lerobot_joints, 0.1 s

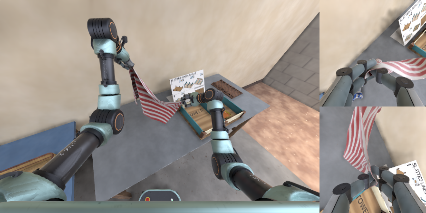R joints 26 6 90 35 -81 -5, 660 -165 317, 53 47 -71, 80 -1 60, 0, tips 0 -3 145, 12 2 147, -12 0 146. L joints 60 -7 86 -3 -112 69, 695 175 560, 56 -7 -83, -36 -92 -17, 0, tips 0 2 144, 12 -1 146, -12 0 146. Torso joints 872. Base. Head 0 48. Camera 132 0 852, 67 0 -74, 0 -100 0
{"right_j1.pos": 26.4, "right_j2.pos": 6.2, "right_j3.pos": 90.0, "right_j4.pos": 34.9, "right_j5.pos": -80.7, "right_j6.pos": -4.6, "right_grip.pos": 0, "right_thumb_x.pos": 0.0, "right_thumb_y.pos": -3.1, "right_thumb_z.pos": 145.0, "right_index_x.pos": 11.5, "right_index_y.pos": 2.4, "right_index_z.pos": 147.3, "right_middle_x.pos": -11.5, "right_middle_y.pos": 0.5, "right_middle_z.pos": 146.1, "left_j1.pos": 60.3, "left_j2.pos": -7.2, "left_j3.pos": 85.8, "left_j4.pos": -2.9, "left_j5.pos": -111.8, "left_j6.pos": 69.0, "left_grip.pos": 0, "left_thumb_x.pos": 0.0, "left_thumb_y.pos": 2.3, "left_thumb_z.pos": 143.5, "left_index_x.pos": 11.5, "left_index_y.pos": -1.1, "left_index_z.pos": 146.3, "left_middle_x.pos": -11.5, "left_middle_y.pos": -0.5, "left_middle_z.pos": 146.3, "t1.pos": 872.0, "forward.pos": 0.0, "left.pos": 0.0, "turn_left.pos": 0.0, "pan.pos": 0.0, "tilt.pos": 48.0}

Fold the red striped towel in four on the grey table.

{"right_j1.pos": 26.4, "right_j2.pos": 5.6, "right_j3.pos": 94.1, "right_j4.pos": 29.8, "right_j5.pos": -83.3, "right_j6.pos": -2.3, "right_grip.pos": 0, "right_thumb_x.pos": 0.0, "right_thumb_y.pos": 25.7, "right_thumb_z.pos": 124.8, "right_index_x.pos": 11.5, "right_index_y.pos": -22.7, "right_index_z.pos": 132.0, "right_middle_x.pos": -11.5, "right_middle_y.pos": -21.7, "right_middle_z.pos": 132.9, "left_j1.pos": 56.7, "left_j2.pos": -6.4, "left_j3.pos": 89.8, "left_j4.pos": -2.6, "left_j5.pos": -110.5, "left_j6.pos": 60.6, "left_grip.pos": 0, "left_thumb_x.pos": 0.0, "left_thumb_y.pos": -22.7, "left_thumb_z.pos": 126.6, "left_index_x.pos": 11.5, "left_index_y.pos": 21.2, "left_index_z.pos": 132.7, "left_middle_x.pos": -11.5, "left_middle_y.pos": 21.0, "left_middle_z.pos": 132.9, "t1.pos": 872.0, "forward.pos": 0.0, "left.pos": 0.1, "turn_left.pos": 0.0, "pan.pos": 0.0, "tilt.pos": 48.0}
